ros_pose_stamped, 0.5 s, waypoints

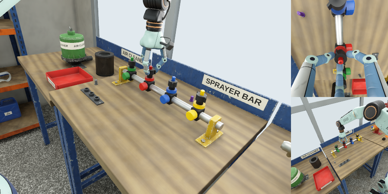R 592 118 130, 0 0 -100, -82 58 0, 30, tips 0 -22 147, 25 14 146, -16 9 147. Base. Camera 94 -353 395, 62 60 -50, 73 -68 8
pose: {position: {x: 0.5915, y: 0.1183, z: 0.1300}, orientation: {x: 0.459, y: -0.888, z: -0.001, w: 0.000}}
gripper: {position: 0.0300}
thumb: {thumb_x: 0.0000, thumb_y: -0.0223, thumb_z: 0.1467}
index: {index_x: 0.0249, index_y: 0.0141, index_z: 0.1463}
middle: {middle_x: -0.0155, middle_y: 0.0092, middle_z: 0.1465}
base: {forward: 0.0000, left: 0.0000, turn_left: 0.000}

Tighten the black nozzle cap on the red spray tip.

pose: {position: {x: 0.5911, y: 0.1184, z: 0.1301}, orientation: {x: 0.430, y: -0.903, z: -0.001, w: 0.000}}
gripper: {position: 0.0092}
thumb: {thumb_x: 0.0000, thumb_y: -0.0067, thumb_z: 0.1399}
index: {index_x: 0.0062, index_y: 0.0031, index_z: 0.1376}
middle: {middle_x: 0.0041, middle_y: -0.0029, middle_z: 0.1349}
base: {forward: -0.0001, left: 0.0001, turn_left: 0.000}
